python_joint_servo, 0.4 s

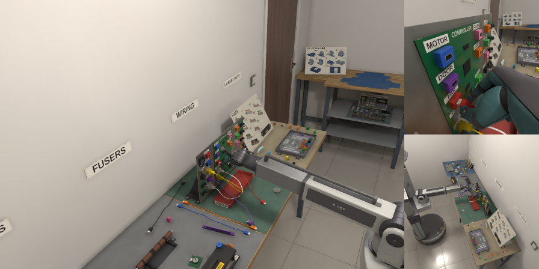R joints 17 95 195 -38 -54 104, 821 -327 1022, 65 -9 -75, -11 -99 3, 0, tips 19 35 123, 16 61 122, 7 33 70, -8 29 64, -17 31 57. Torso joints 601. Base. Camera 373 1015 1964, 34 -81 -47, -93 -35 -6
arm.servo_j([0.298, 1.657, 0.195, -0.672, -0.951, 1.813])
arm.gripper.move(0.000)
arm.move_thumb(0.019, 0.035, 0.123)
arm.move_index(0.016, 0.061, 0.122)
arm.move_middle(0.007, 0.033, 0.070)
arm.move_ring(-0.008, 0.029, 0.064)
arm.move_little(-0.017, 0.031, 0.057)
torso.move(0.601)
base.move(0.000, 0.000, 0.000)

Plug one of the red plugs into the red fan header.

arm.servo_j([0.283, 1.654, 0.199, -0.722, -0.983, 1.874])
arm.move_thumb(0.021, 0.052, 0.116)
arm.move_index(0.018, 0.047, 0.118)
arm.move_ring(-0.008, 0.029, 0.063)
arm.move_little(-0.017, 0.031, 0.058)
